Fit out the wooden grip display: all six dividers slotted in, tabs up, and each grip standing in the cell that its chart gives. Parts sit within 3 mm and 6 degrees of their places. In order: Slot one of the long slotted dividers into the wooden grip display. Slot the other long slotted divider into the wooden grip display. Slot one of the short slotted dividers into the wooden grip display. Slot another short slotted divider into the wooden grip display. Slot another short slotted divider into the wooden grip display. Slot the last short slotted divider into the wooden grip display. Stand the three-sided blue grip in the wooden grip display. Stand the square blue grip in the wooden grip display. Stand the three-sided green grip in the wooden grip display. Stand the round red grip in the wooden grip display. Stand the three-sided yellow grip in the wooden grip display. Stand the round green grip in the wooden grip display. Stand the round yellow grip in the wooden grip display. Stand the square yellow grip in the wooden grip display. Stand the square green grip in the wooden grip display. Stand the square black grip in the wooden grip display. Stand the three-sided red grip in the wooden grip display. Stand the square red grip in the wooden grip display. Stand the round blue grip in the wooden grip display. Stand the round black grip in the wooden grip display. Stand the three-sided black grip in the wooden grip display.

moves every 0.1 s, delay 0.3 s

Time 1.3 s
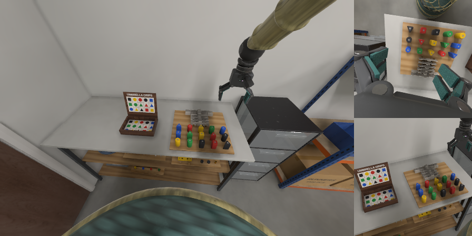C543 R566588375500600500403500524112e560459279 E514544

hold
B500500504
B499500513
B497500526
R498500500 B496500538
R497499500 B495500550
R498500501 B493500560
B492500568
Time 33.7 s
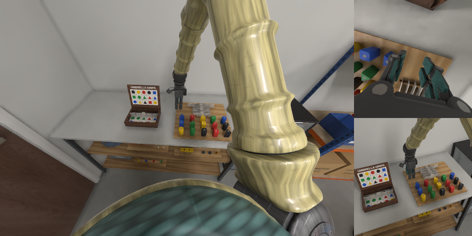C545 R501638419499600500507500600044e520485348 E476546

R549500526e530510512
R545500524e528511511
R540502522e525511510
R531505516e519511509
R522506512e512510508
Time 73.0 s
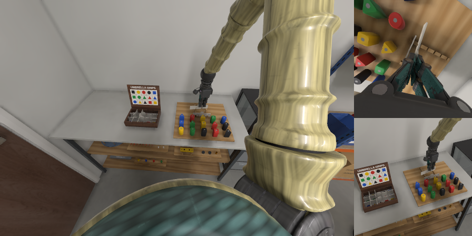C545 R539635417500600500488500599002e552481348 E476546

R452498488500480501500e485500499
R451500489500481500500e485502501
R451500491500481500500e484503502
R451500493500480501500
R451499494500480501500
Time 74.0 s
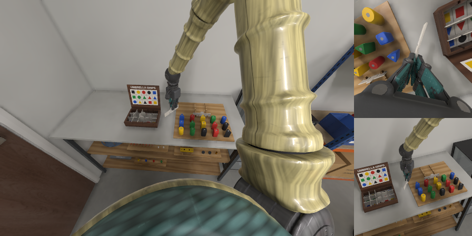C545 R487632407501600500425500566002e532480346 E476546

R452500504500480501500
R451500505500480501500
R451500505500481500500
R455502505500483500500e482519511
R460506504500485501500
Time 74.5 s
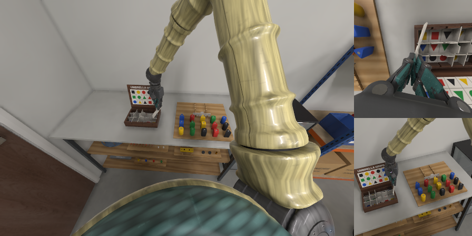C545 R461633408500600500406501534002e522487351 E476546

R469509504500489501500
R478511503501494501500
R488511501501497501500
R496510500
R500507500500500500500
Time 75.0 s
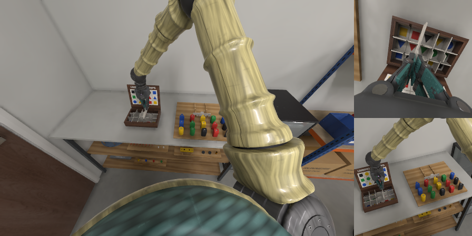C545 R440635410501600499400501508002e511497356 E476546

R500504500
hold
hold
hold
R500500500
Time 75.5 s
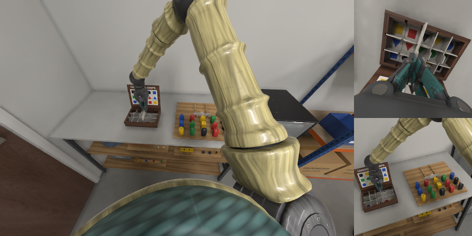C545 R438640411500600499400500506002e508500358 E476546

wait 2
R500503500
R501506500
R500509500
R500510500
R500511500
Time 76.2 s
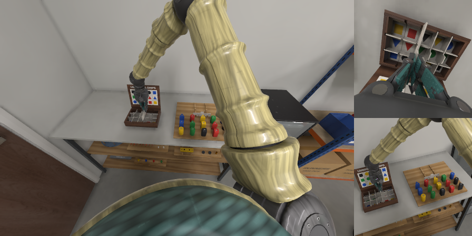C545 R438640411500600500400500507002e508500358 E476546

R500511500
R500511499
R500511499
R500511500e500507505
R500510500
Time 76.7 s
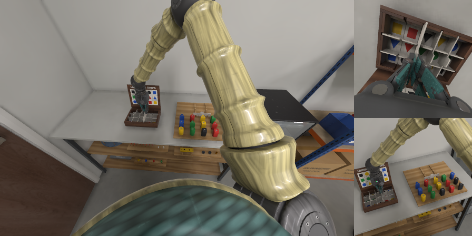C545 R438645411500600499400500506002e506503360 E476546

R500509500
R500506500
hold
R500502499
hold
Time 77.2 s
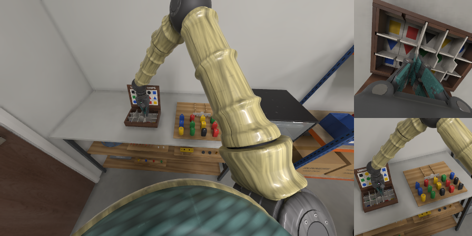C545 R438651411500600499400500507002e505507361 E476546

hold
R500502500500500500510
R500502500500500500507
hold
hold
hold
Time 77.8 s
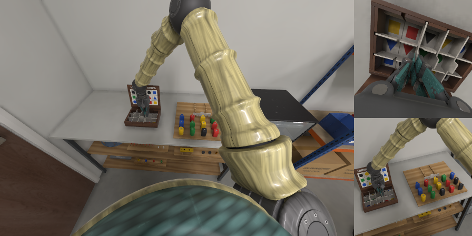C545 R438652411500600499400500507013e505507362 E476546

hold
hold
R500498499
R500494499
R500488500
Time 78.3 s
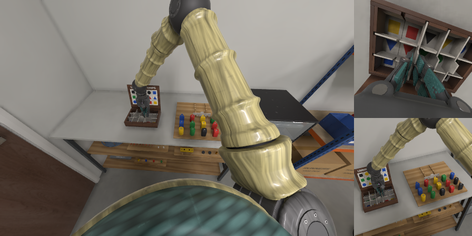C545 R438652411500600500400500507013e505508362 E476546

R501483500500501500500
R507478499500504500500
R516475498500508500531
R527479497500513500500
R535486495500516500500e521479491
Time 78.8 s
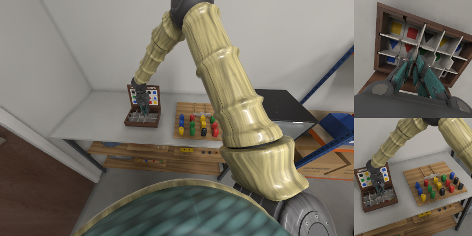C545 R438647411500600500400500508013e506505360 E476546

R540492494499517500500e521481491
R543495495499518500500e519482490
R544497495500518500500e518484491
R544499495500518499500e517485491
R544500495500519499500e516487492
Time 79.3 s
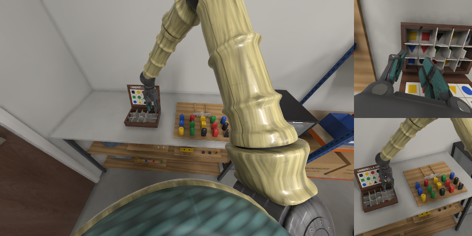C545 R455638409499600500406500534044e515493355 E476546

R544500496500519499500e516488492
R544499498500518500500e515489493
R544499499500518500500e515490494
R544500499499518499500e516492495
R545500500499518499500
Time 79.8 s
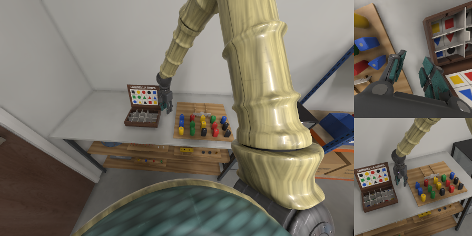C545 R479638407500600500423500564044e525485350 E476546

R545500502500518499500
R544500502500519500500
R544499503500519500500
R544499504500518499500
R544500504500518499500e516498499
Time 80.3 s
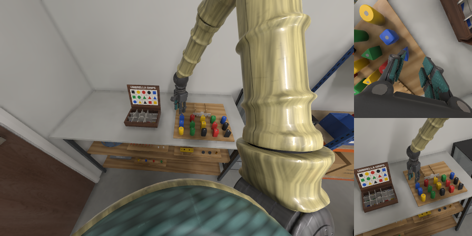C545 R503638407500600500449500586044e534481347 E476546

R543500505500518499500e518499500
R544500506500518499500e517500500
R543500506500518499500
R539501505500516499500
R535502504500514500500
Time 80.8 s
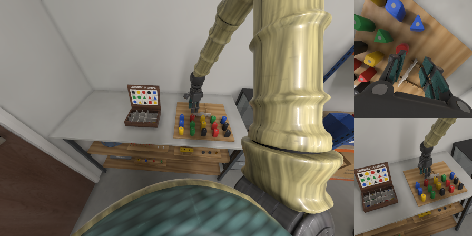C545 R527638409500600500481500598044e544480346 E476546

R529505503500510500500
R521507502500506499500
R512508501
R504508500
R501506500
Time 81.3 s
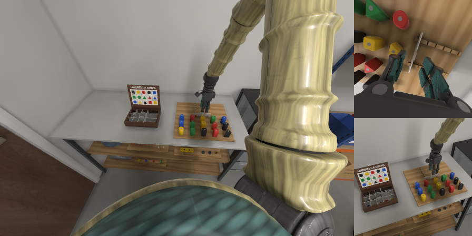C545 R545639412499600500506501600044e552481347 E476546

R500504500
hold
hold
hold
hold
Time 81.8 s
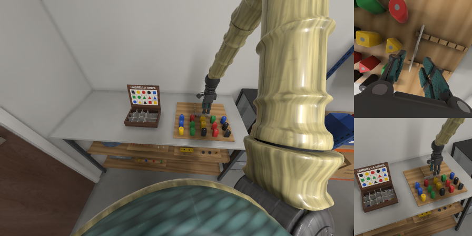C545 R548643412500600499507500600044e552483349 E476546

hold
R499501500500500500469
R499502500
R500503500
R500504500
R500506500
R500507500
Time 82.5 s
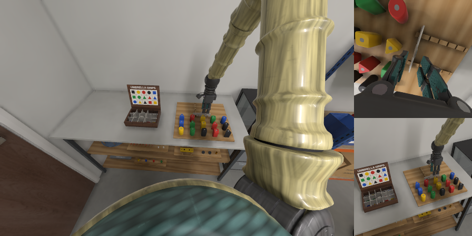C545 R547643412500600500507500600023e552483350 E476546

R499509500
R499511500
R500512499
R500510499
R500505500
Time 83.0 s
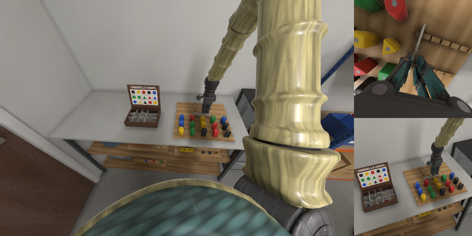C545 R548647413500600499507500600013e552486352 E476546

R499501500
hold
R499499499501500500487
R500500500
hold
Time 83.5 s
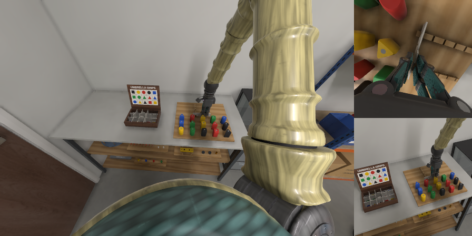C545 R548651412500600499507501600013e552488355 E476546

hold
hold
hold
R500497499
R500494499e506497496
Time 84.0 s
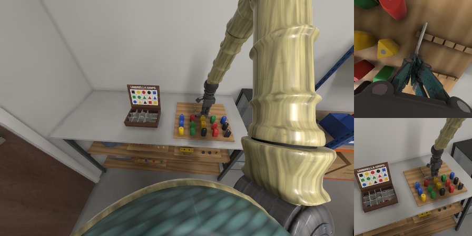C545 R548651413500600500507500600002e552488355 E476546

R499486500e506492492
R498478500500498500500e503487488
R492471498500493500500
R484469497499488500500
R473473496499484500500
R465480495500482500500
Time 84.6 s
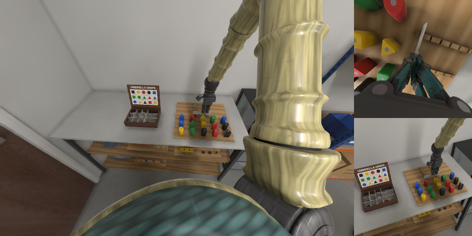C545 R547646413500600500506500600002e553485351 E476546

R459487495500481500500
R457491495500480500500e489496496
R457496494500480500500e490500500
R457498494500481501500
R456499495500481501500
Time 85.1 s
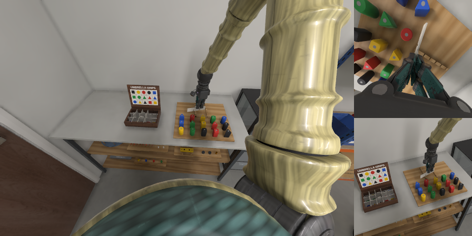C545 R533633410500600500477500597002e549477344 E476546

R455499496500481500500
R456500496500481500500
R456500496500481501500
R457500497500480501500e490507507
R456499499500481500500e489508507
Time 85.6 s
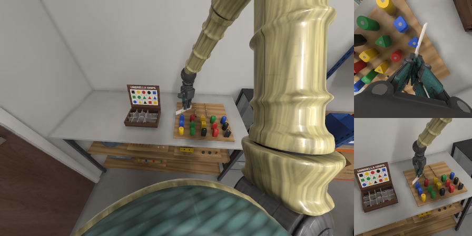C545 R509632408500600500444500583002e540478344 E476546

R456499500500481500500e487509508
R456500500500481500500
R456500502500481501500
R456500503500480501500
R457500505500481501500
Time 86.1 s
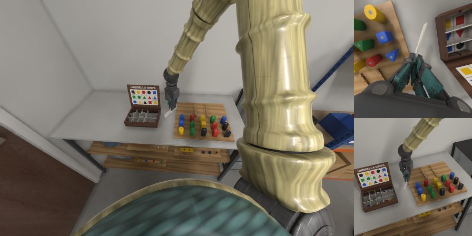C545 R486632406501600500418501557002e532481347 E476546

R458501505500482500500e487516512
R460502505500483500500e487516512
R465504504500484501500
R472508503500489501500
R479511502501493500500
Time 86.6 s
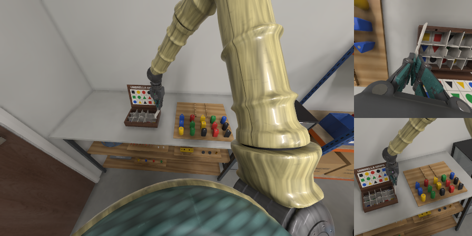C545 R462632408500600500403501525002e524488352 E476546

R487511501
R495509501
R500506500500500501500
R500504500
hold
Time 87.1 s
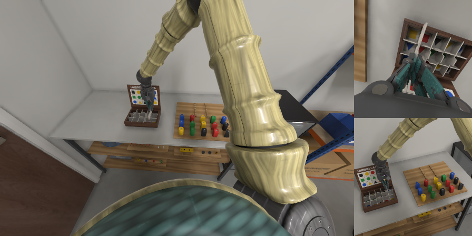C545 R449637410501600500400501507002e516495356 E476546

hold
hold
hold
hold
hold
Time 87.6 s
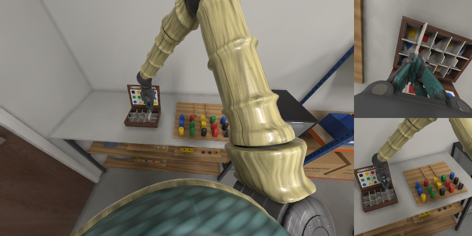C545 R448639410500600500400500507002e516496357 E476546

R501503499
R501507499
R501510500
R500511500
R500511500
R500511500
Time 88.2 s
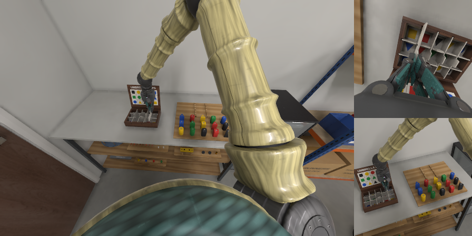C545 R449640410500600500400500507002e515497358 E476546

R500511500
R500511499
R500511499e500508505
R500511500e500509506
R500509500e498507504
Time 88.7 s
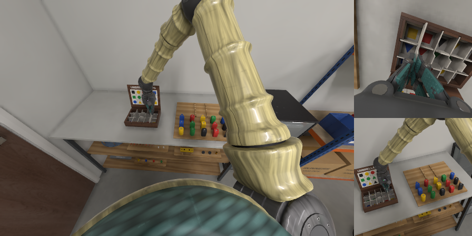C545 R449647410500600500400500507002e513500360 E476546

R500507500e497504502
Re498502501
R500502499
hold
hold
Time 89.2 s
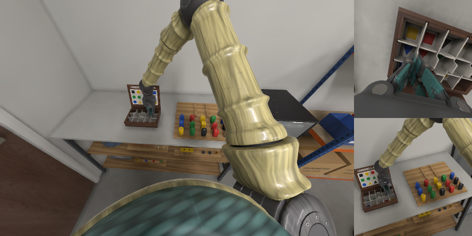C545 R449651410500600500400500506002e512504362 E476546

R500502499500500500510
R500502499500500500507
hold
hold
hold
hold
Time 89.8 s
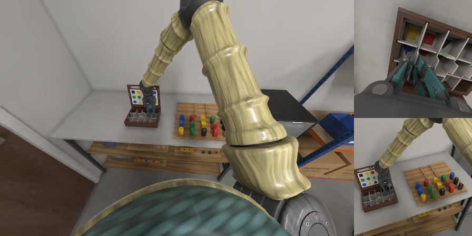C545 R449652410499600500400499507015e512504362 E476546

hold
hold
hold
R500497500
R500494500
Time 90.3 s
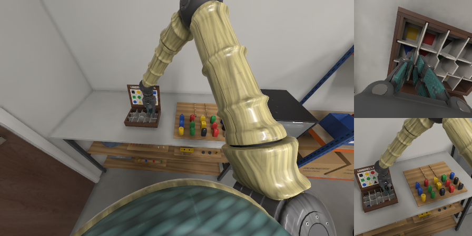C545 R449652410500600500400500507013e512504362 E476546

R500488500500502500500
R501483499500505500531
R504481499500509500500
R508482498499514500500
R513484498500517500500
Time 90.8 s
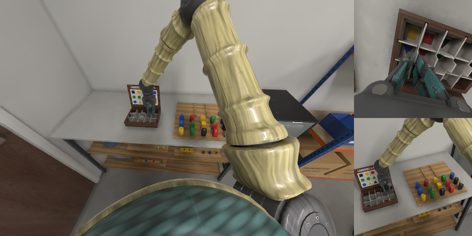C545 R449649410500600500400500508013e513502361 E476546

R517486497500518500500
R520488496500518500500
R522490497500518500500
R524494496499519499500e507488491
R523495496499519500500
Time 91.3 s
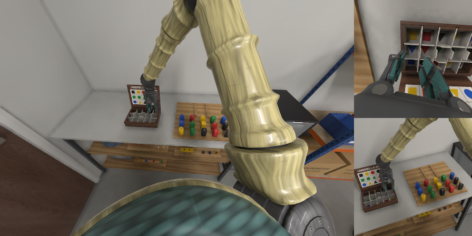C545 R454641409499600500405499533044e514494355 E476546

R524497496500519500500
R523497496500518500500
R523499495500518499500
R524500496500519499500
R524500496500519500500
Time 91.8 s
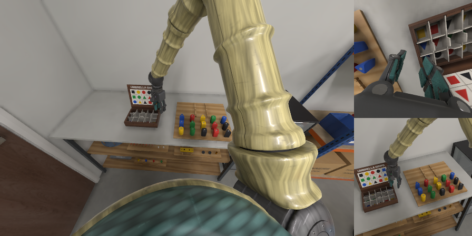C545 R466637407499600500423499563044e518487349 E476546

R524499496500518500500
R524500496500518499500
R523500495500519499500e504494495
R523500495500519500500e506494496
R524500496500518500500
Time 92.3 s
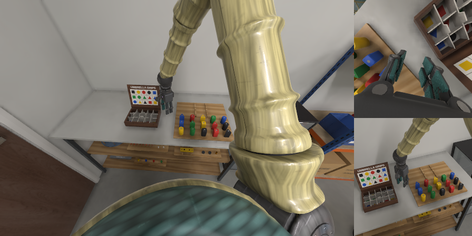C545 R480637405499600500449499586044e518482345 E476546

R524500496499518500500
R523500496500518500500
R522500496500517500500
R520501497500515499500
R516502497500511499500
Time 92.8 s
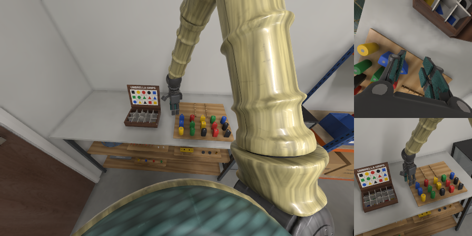C545 R492637403500600500481500598044e520479343 E476546

R513504497500508499500
R510504498
R506505499500502500500
R502504500
R500503500
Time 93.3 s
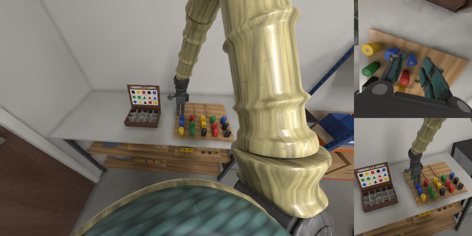C545 R502638401500600500506500600044e521478341 E476546

R500502499
hold
hold
hold
R500502500500499500496
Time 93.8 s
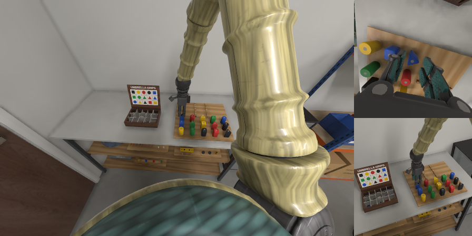C545 R504640401500600500508500600044e521479343 E476546

R501506499
R501510499
R501512499
R500510500
R500507500
hold
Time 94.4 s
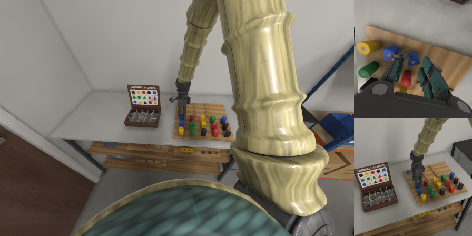C545 R504643401500600500507500600040e521480344 E476546

hold
R499500499500500500477
hold
R500500500
hold
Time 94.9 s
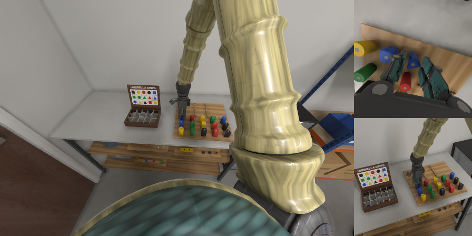C545 R504646401500600500507500600040e521482346 E476546

hold
hold
R499497500
R500494500500500500504
R500487499
